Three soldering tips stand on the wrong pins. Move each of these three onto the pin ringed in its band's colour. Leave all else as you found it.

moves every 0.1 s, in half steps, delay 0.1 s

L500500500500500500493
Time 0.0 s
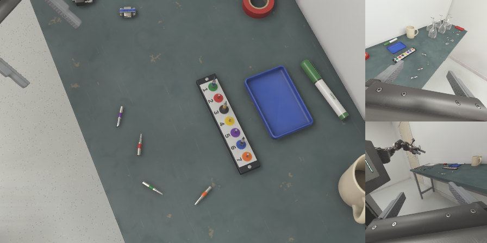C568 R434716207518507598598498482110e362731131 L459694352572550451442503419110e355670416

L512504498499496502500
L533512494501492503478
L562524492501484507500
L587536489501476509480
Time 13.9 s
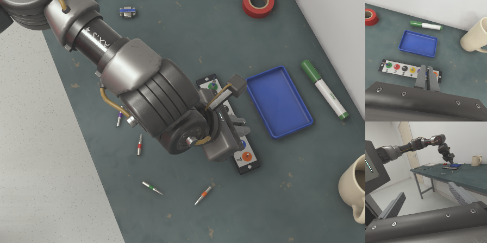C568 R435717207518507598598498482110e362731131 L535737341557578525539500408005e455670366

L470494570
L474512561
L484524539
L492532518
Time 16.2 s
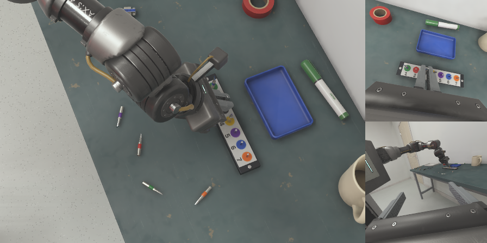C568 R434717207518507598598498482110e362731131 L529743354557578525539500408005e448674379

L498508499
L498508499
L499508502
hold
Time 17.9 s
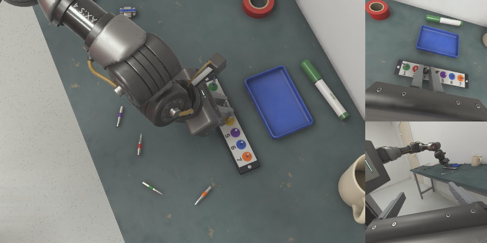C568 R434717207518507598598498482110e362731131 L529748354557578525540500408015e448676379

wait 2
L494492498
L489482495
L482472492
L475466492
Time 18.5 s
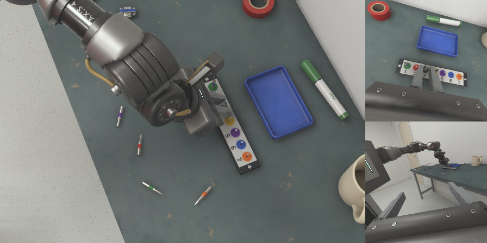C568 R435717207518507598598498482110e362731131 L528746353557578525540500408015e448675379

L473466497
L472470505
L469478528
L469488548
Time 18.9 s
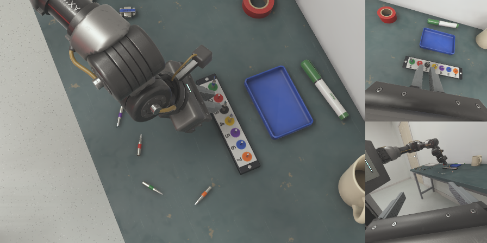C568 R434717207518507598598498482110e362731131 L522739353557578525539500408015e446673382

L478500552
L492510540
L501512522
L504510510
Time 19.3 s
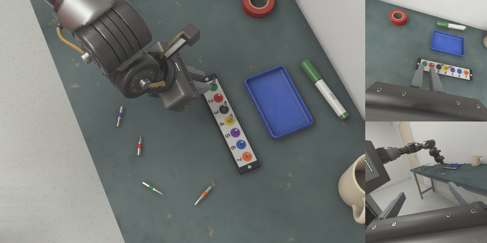C568 R434716207518507598598498482110e362731131 L518740363557578525540500408015e439674390

L503504503
hold
hold
hold
L506508502
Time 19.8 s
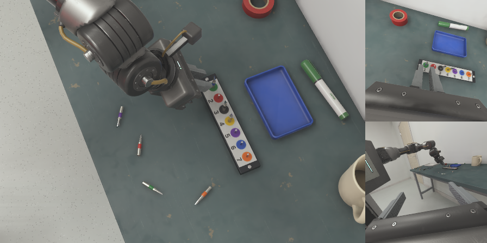C568 R434716207518507598598498482110e362731131 L519741364557578525540500408015e439675390

L513516505
L518520508
L518520508
L517520507
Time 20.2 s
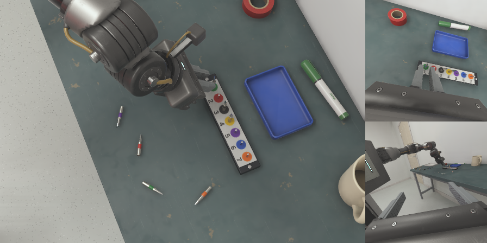C568 R434716207518507598598498482110e362731131 L521743364557578525540500408015e439676389

L513518505
L508516506
L504510502
L500506500
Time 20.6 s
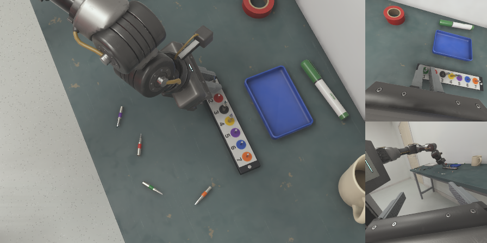C568 R434717207518507598598498482110e362731131 L524747366557578525540500408015e440677389

hold
hold
L500498500500500500484
hold
hold
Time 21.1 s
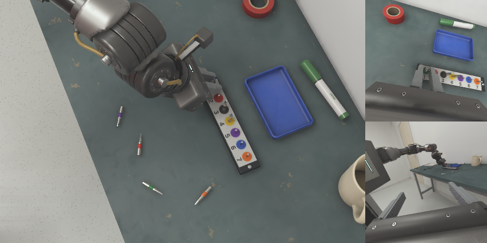C568 R434717207518507598598498482110e362731131 L524748366557578525539500408015e440677389

L500500500
hold
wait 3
L500494500e501490498
L500486500
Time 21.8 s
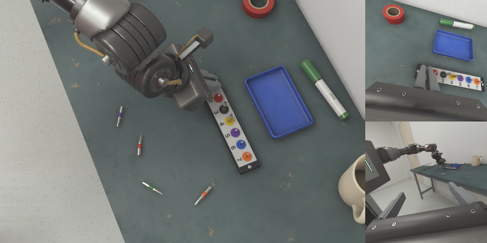C568 R434717207518507598598498482110e362731131 L524748366557578525539500408005e440677389

L500474500
L500468500
L502462494
L504460484
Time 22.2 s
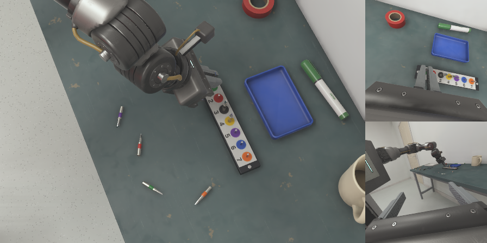C568 R434717207518507598598498482110e362731131 L524742366557578525539500408005e440675389

L510460472
L516466461
L524478443
L532488424
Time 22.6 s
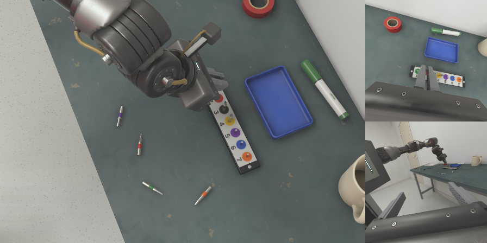C568 R434716207518507598598498482110e362731131 L527735360557578525539500408005e443672385

L536498415
L535504417
L529516432
L519526449
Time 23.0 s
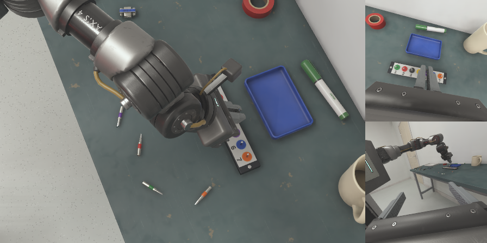C568 R435717207518507598598498482110e362731131 L534735343557578525540500408005e453670371

L511530470e514506471
L508528482
L504522491
L502516496
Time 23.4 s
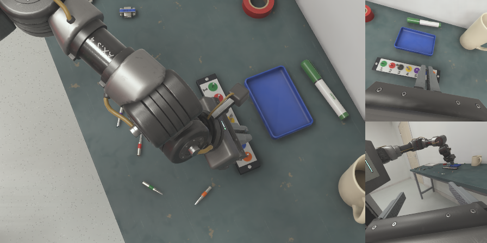C568 R434717207518507598598498482110e362731131 L536741337557578525540500408005e457671364

L500510500
L500506500
hold
hold
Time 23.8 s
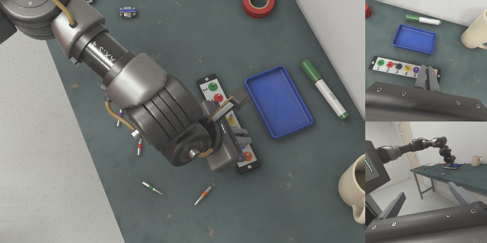C568 R434716207518507598598498482110e362731131 L536743337557578525540500408005e457672363

hold
L500502500
L500504500
L500506500
L500506500
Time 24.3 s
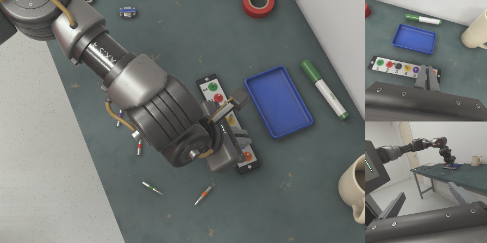C568 R434717207518507598598498482110e362731131 L537744337557578525540500408005e457673363

L500508500
L498510499
hold
L500502500
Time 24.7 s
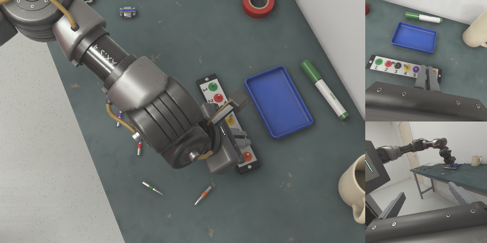C568 R434717207518507598598498482110e362731131 L536745337557578525540500408005e457674363

hold
hold
L500504500
L500510500
L500512500
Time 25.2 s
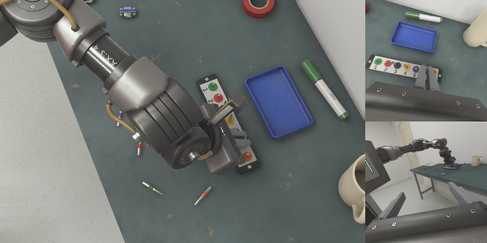C568 R434717207518507598598498482110e362731131 L537746337557578525540500408005e457674363

L498508499
L498504499
L500502500500500500510
hold
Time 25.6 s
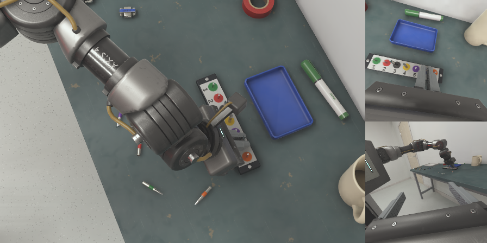C568 R434717207518507598598498482110e362731131 L536748337557578525540500408005e457675363

L500500500
hold
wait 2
L494492498
L489482495
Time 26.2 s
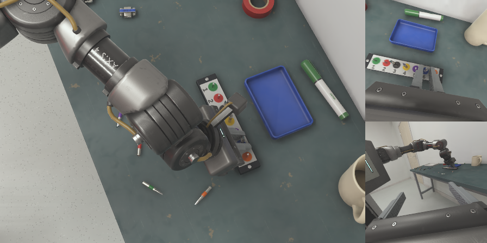C568 R434717207518507598598498482110e362731131 L536748337557578525540500408015e457675363

L482472492
L476466490
L471454488e494468504
L465442485500500500529e491448501
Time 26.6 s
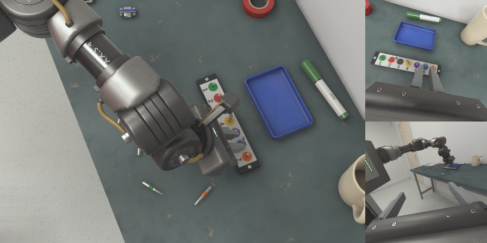C568 R434717207518507598598498482110e362731131 L532742335557578525539500408015e457672364

L461426484e486424496
L458414482500500500540e482412490
L463416484500500500540e479412487
L469428487501500503540e479422487
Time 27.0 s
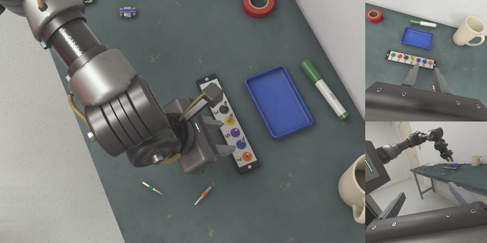C568 R434717207518507598598498482110e362731131 L525726332558578524539499408044e454659364

L480448491501500503529e482438486
L485464494e487460490
L492482499
hold
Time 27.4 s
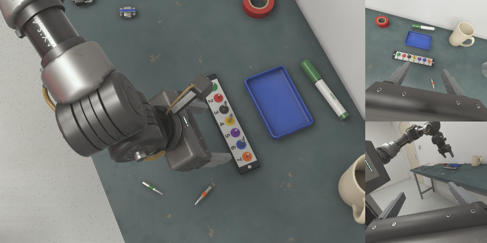C568 R434717207518507598598498482110e362731131 L520717330557578524539500408080e450646362

hold
hold
hold
hold
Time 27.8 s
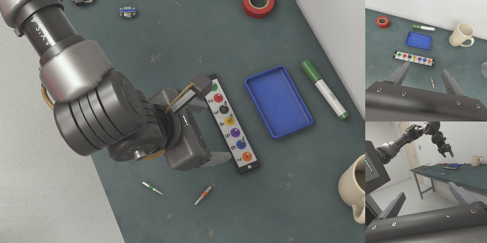C568 R435717207518507598598498482110e362731131 L520716330557578525539500408080e450646362

hold
hold
hold
hold
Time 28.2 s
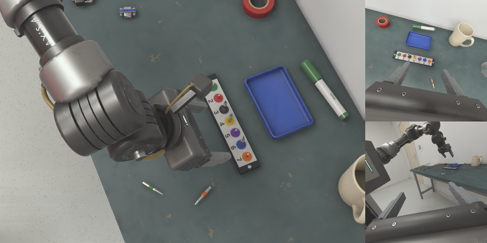C568 R434717207518507598598498482110e362731131 L520716330557578525539500408080e450646362

hold
hold
hold
hold
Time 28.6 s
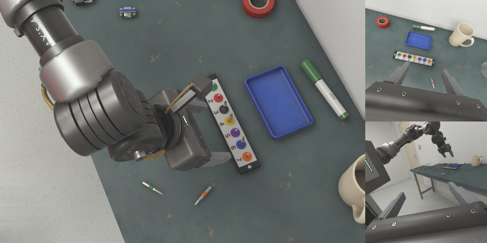C568 R434717207518507598598498482110e362731131 L520716330557578525539500408080e450646362

done
